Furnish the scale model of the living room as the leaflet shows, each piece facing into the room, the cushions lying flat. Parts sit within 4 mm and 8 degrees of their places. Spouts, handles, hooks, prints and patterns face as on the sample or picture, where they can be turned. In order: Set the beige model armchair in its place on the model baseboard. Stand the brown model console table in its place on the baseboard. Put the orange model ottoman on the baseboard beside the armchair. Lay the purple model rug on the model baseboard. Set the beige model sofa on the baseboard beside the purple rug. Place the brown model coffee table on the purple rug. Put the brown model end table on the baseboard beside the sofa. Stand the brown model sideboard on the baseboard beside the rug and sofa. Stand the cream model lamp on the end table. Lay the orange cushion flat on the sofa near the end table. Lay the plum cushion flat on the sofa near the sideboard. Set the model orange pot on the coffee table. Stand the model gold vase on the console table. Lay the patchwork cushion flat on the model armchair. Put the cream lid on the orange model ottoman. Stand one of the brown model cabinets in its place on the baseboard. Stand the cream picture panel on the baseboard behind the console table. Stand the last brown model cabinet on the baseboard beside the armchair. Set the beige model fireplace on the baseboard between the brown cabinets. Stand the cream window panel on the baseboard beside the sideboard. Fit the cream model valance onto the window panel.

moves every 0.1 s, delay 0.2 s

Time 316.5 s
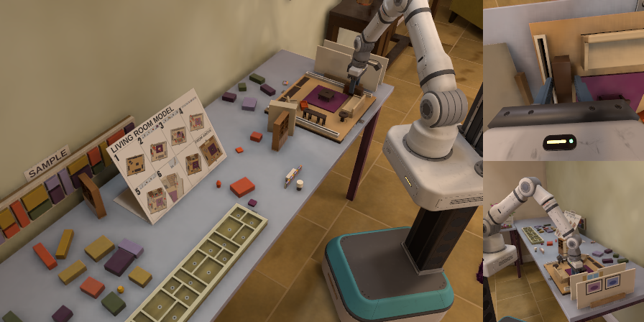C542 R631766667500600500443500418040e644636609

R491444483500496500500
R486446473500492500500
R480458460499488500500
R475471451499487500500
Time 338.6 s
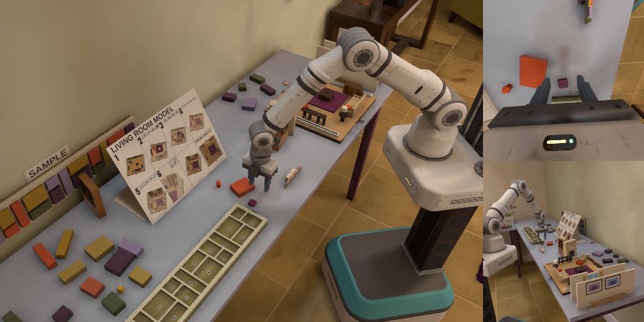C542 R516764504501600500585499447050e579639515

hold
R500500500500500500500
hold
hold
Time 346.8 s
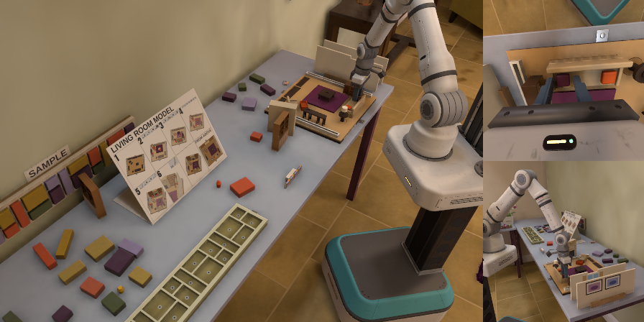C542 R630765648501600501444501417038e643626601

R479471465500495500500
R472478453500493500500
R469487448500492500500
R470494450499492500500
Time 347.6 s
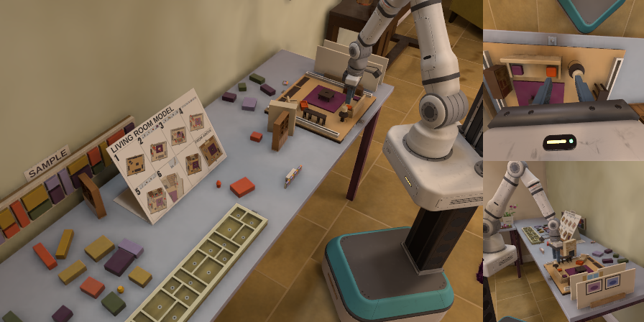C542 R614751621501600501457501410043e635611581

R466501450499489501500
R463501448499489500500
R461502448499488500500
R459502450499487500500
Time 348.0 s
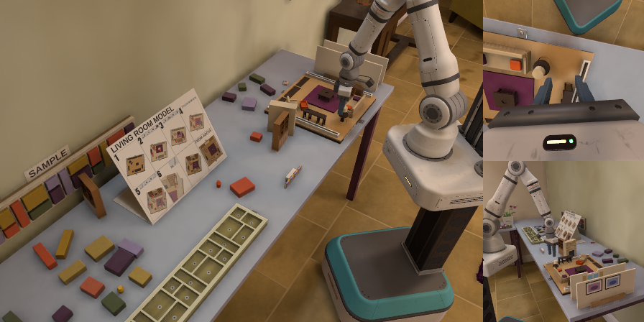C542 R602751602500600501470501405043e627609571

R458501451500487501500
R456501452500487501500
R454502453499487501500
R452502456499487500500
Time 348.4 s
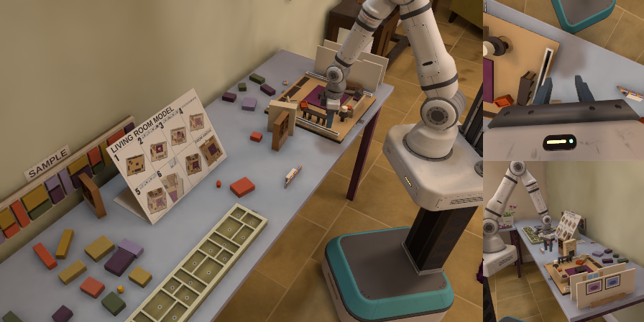C542 R585752581501600501487501401043e617609560

R450502458499487500500
R449502459499487500500
R447502461499487501500
R446502464499487501500
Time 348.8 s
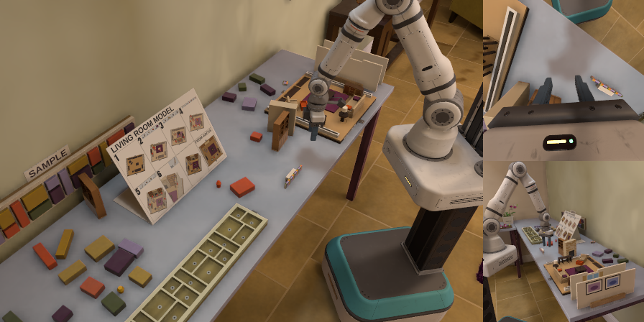C542 R566753563501600501505501400043e606612548

R444501466499487501500
R442501469500487500500
R441502472500488500500
R441502474499488500500
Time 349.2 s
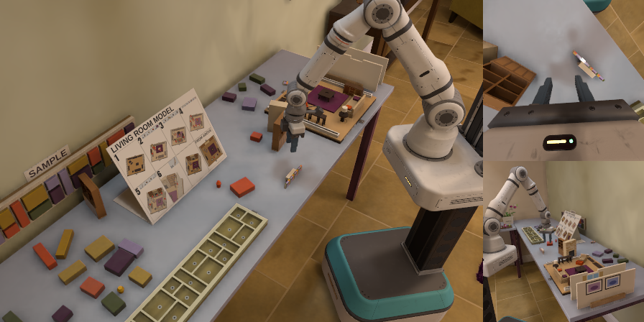C542 R545753547500600500524500403043e596618539

R441502475499488501500
R440502476500489501500
R440503475500490501500
R440505476499490501500
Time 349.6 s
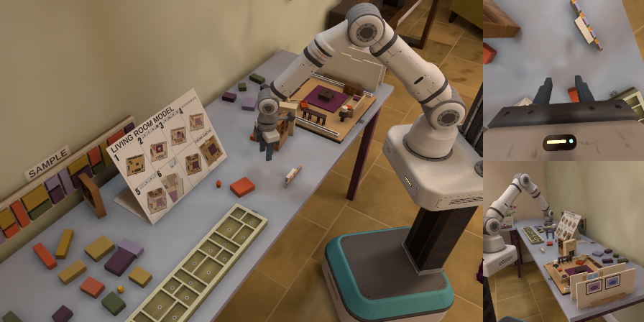C542 R517754535500600500542500409043e582633531

R442508476499491501500
R445513478500492500500
R452518480500493500500
R466522487500495501500
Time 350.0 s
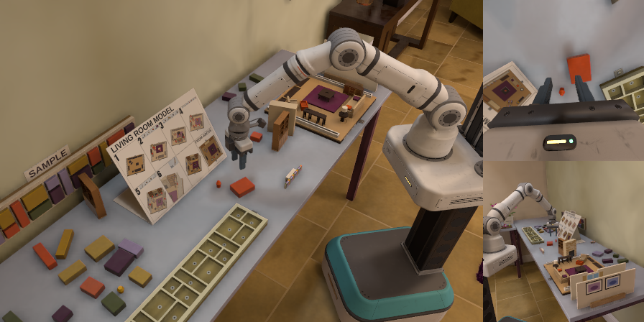C542 R496756526500600500553500415043e573646528

R482521493500497501500
R493513498
hold
hold
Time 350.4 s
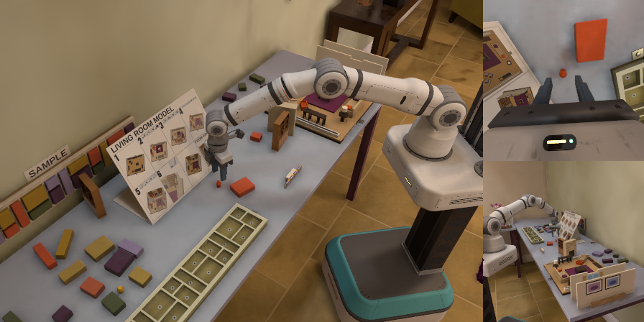C542 R481765519501600500559500420043e565668524

hold
hold
hold
R500503500
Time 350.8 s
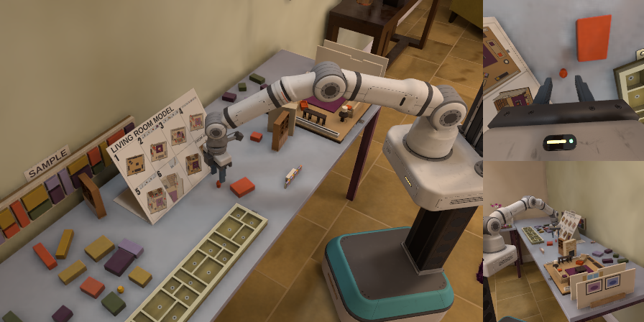C542 R481765520500600500559500420043e565668524

R500508500
R500513500
R500516500
R500516500
R500515500
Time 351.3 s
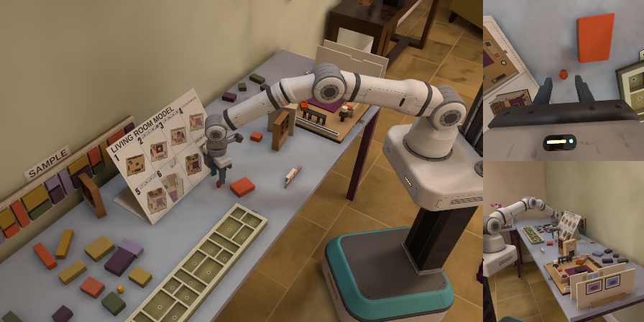C542 R481768520500600500559500419043e564670524

R500512500
R501510500
R500505500
hold
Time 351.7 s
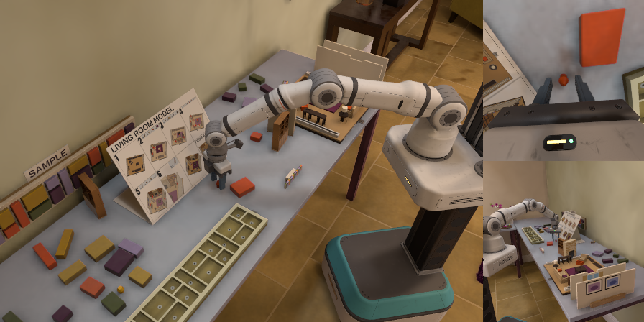C542 R481775520500600500559500419043e563675524

hold
R501500500500500500472
hold
hold
hold
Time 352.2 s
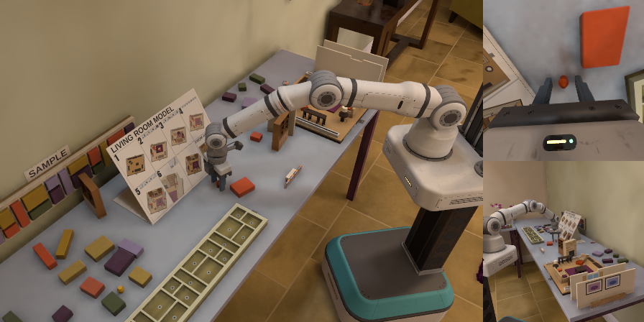C542 R481776519500600500559500419043e563675524

hold
hold
hold
hold
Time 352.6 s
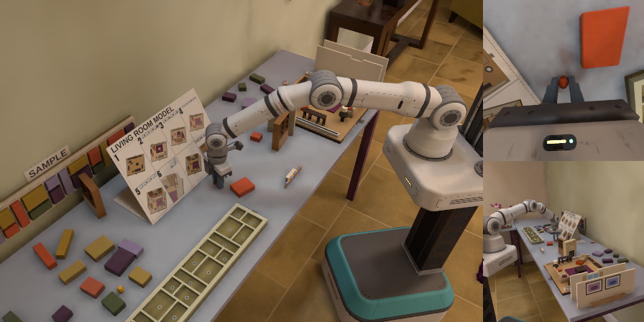C542 R481776519500600500559500420018e563675524

R500500500500500500497
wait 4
R501488501
R505475504
R517466512500503500500
R532466521500506500500
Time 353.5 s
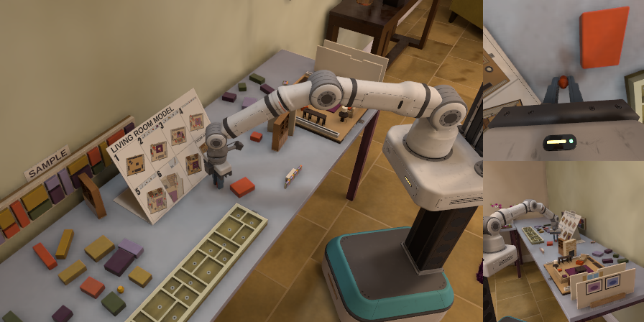C542 R481773520500600500559500420017e564671524

R544472529500508500500
R551479533500510500500
R554487535500511500500
R554491535500512500500
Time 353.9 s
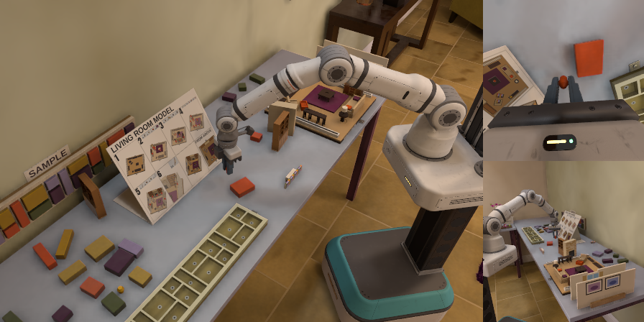C542 R495761529500600500552500415017e573647530

R554494535500512499500
R554494535500513499500
R554494536500514499500
R554494536500514499500
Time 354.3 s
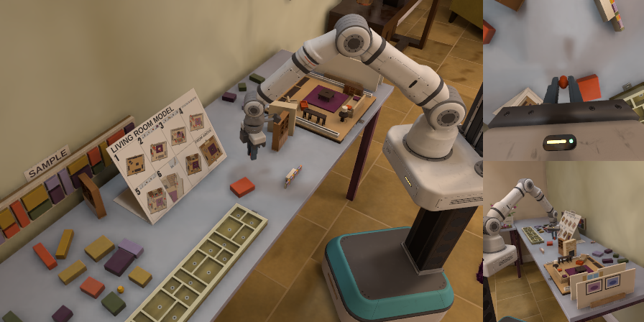C542 R517757543500600500537500407017e583631538

R554495536500515499500
R554495535500515500500
R554495535500515500500
R554495535501515499500
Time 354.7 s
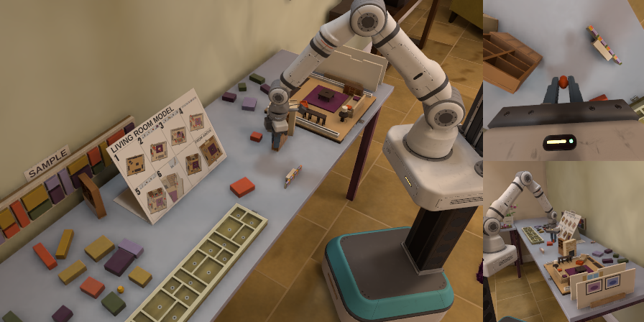C542 R536756556500600500520500402017e591623545

R553495536501516499500
R553495536500516499500
R554494536500517500500
R554495535500517500500
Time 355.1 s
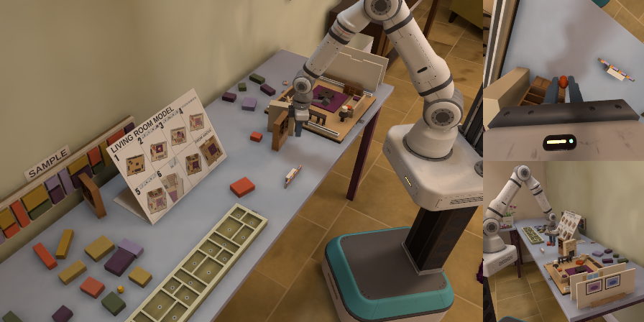C542 R558754571500600500498500400017e603616553

R554495535501517499500
R553495536501516499500
R553495536500517499500
R553494536500517500500
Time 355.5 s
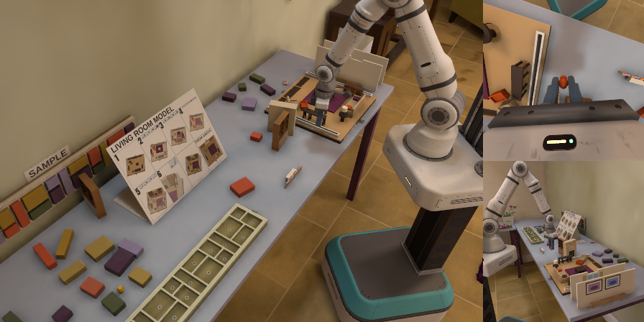C542 R583751587500600500471500404017e618609564

R554495536500517500500
R554495536501517499500
R554495536500517499500
R553495536500516499500
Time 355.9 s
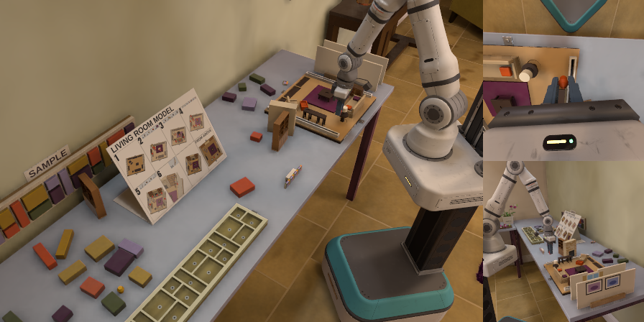C542 R605749602499600500449499414017e632607571

R553495537501516499500
R553495537501516499500
R554495537500516499500
R554495538500515500500
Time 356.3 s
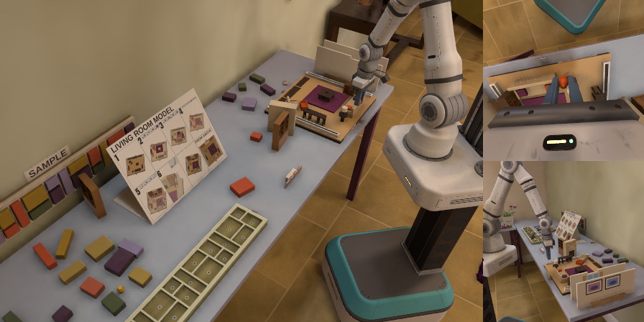C542 R624748614499600500433499426017e642607576

R554495538500515500500
R554495537501515499500
R554495537501514499500
R554495537500514499500
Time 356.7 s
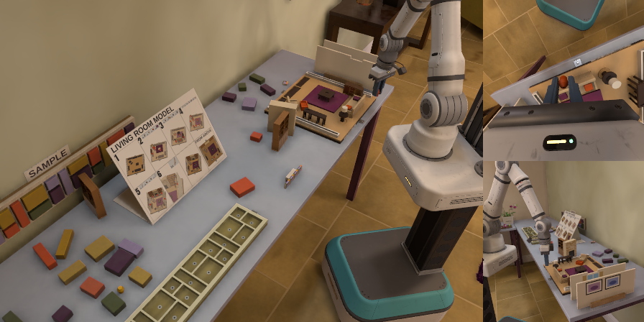C542 R647746629499600500418499443017e654608581

R554495538500513499500
R554496538500512499500
R554497537500512499500
R553498536500512500500
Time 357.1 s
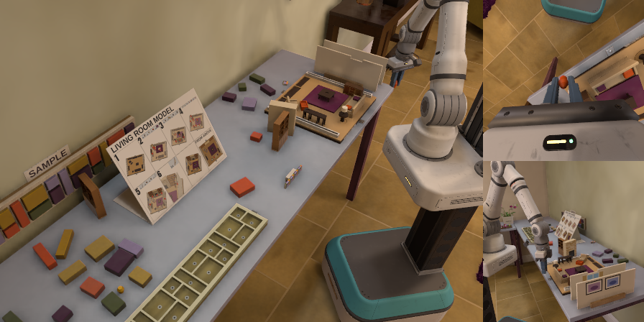C542 R669743643499600500408499460017e666611587

R551500535501510500500
R547502531501508499500
R535507523500506499500
R522509515500504499500
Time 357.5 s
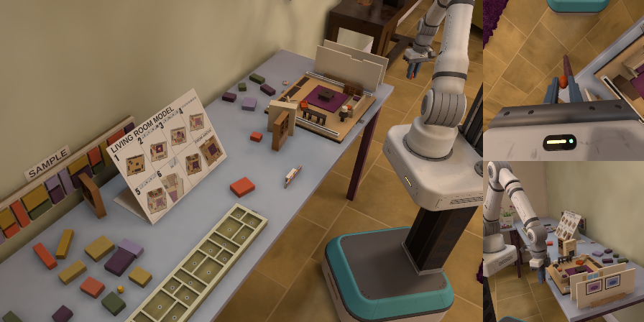C542 R693743660499600500403499477017e679620596

R510507508
R503503503501501500500
hold
hold
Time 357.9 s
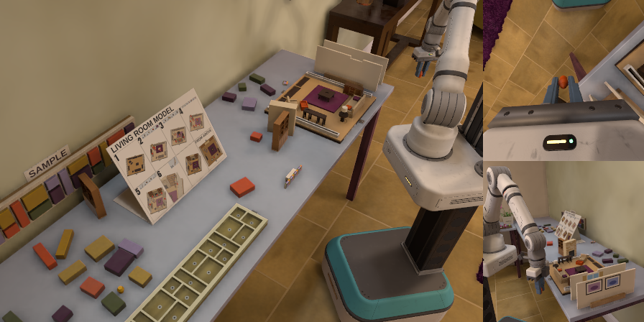C542 R701746665500600500402500482017e683625599

R500499500
B504500500
B510500500
B518500500
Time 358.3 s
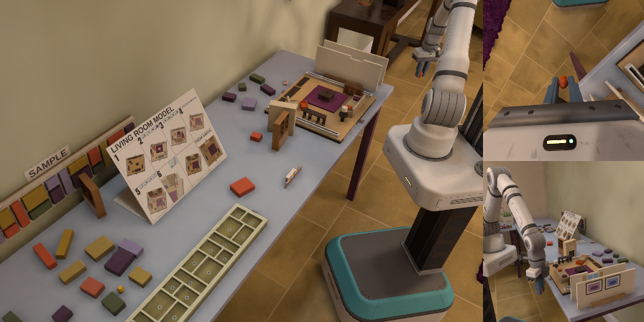C542 R701746665500600500402500482017e682625599

B526500501
B533500501
B540500501
B546500502
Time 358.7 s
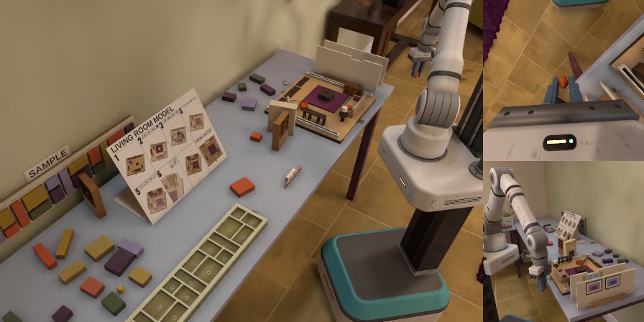C542 R695746664499600500402500482017e676625598

B551500502
B556500503
B560500503
B563501503
